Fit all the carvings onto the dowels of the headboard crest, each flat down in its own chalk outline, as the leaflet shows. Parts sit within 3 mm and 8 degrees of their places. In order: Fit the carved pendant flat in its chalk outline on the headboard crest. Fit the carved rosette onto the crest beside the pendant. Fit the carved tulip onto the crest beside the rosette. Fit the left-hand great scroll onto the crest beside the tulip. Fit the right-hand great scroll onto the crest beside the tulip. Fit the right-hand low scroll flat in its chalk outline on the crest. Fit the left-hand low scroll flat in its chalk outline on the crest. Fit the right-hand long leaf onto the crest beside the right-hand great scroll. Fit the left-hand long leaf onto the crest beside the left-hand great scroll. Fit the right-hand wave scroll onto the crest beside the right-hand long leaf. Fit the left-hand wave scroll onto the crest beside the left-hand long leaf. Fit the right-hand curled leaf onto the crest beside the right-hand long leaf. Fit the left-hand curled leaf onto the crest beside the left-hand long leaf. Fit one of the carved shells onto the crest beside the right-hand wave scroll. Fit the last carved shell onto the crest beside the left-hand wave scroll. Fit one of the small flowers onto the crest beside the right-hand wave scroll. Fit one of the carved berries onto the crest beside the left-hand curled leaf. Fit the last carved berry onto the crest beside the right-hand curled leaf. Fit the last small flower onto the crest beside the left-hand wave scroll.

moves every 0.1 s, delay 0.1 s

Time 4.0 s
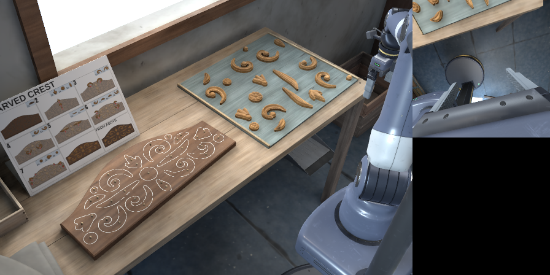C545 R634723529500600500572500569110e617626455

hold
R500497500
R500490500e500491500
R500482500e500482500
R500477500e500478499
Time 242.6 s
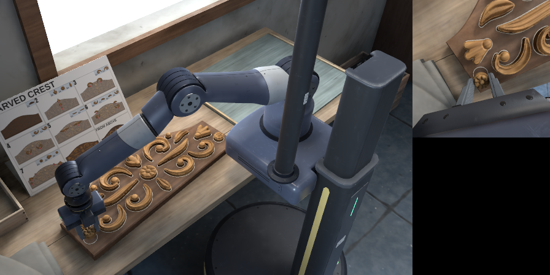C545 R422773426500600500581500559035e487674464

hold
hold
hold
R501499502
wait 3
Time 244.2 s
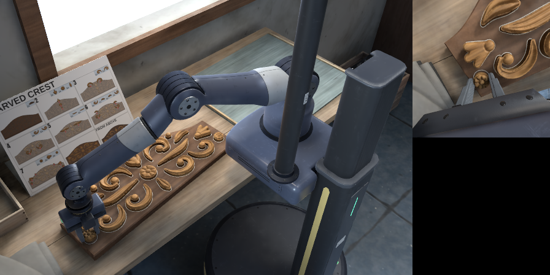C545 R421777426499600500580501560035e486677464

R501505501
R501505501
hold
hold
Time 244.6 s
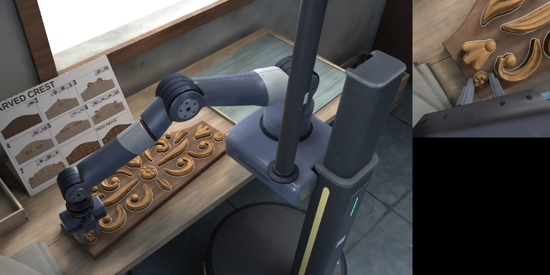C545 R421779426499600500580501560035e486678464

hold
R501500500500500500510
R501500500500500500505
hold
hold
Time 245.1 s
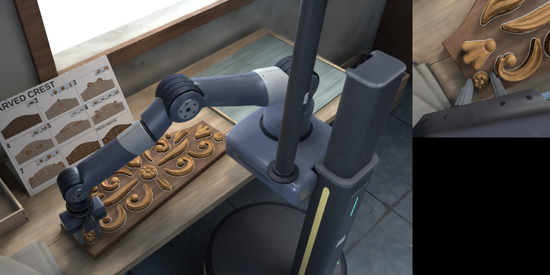C545 R421779426499600500580501560040e486679464

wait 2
R501493501
R501486501
R502477502
R504469503500500500540
R512461506500500500540
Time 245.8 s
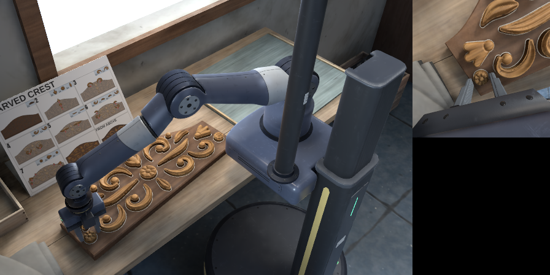C545 R421772427499600500580501560040e488671465

R520457510500500500540
R525457514500500500540
R527462515500500500540
R524470514500500500540
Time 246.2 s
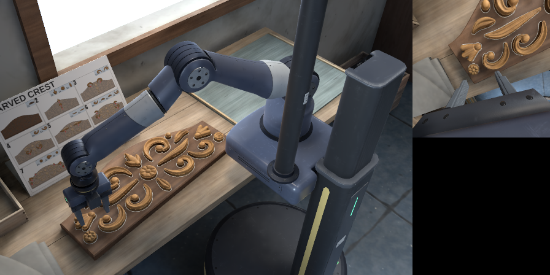C545 R430754432499600500580501560072e496650469

R519480510500500499534
R511490506
hold
hold
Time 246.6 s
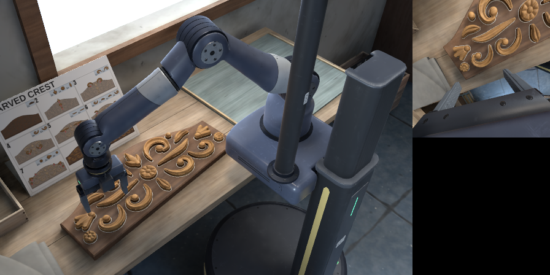C545 R436747435499600499580501560108e500643472

hold
hold
hold
hold
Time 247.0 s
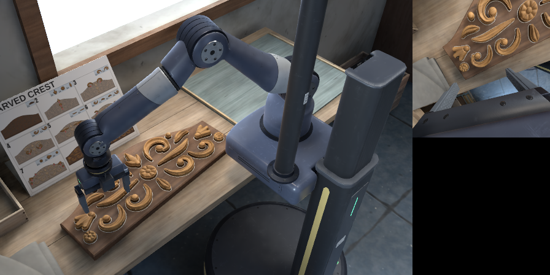C545 R436747435499600500580501560110e500644472

hold
hold
hold
hold
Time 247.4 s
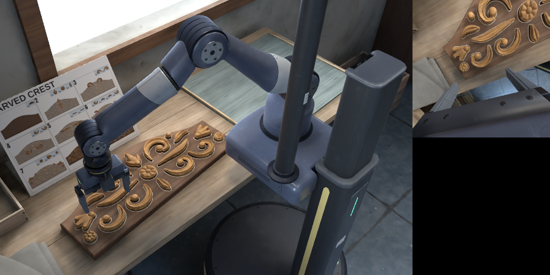C545 R436747435499600500580501560110e500644472

done
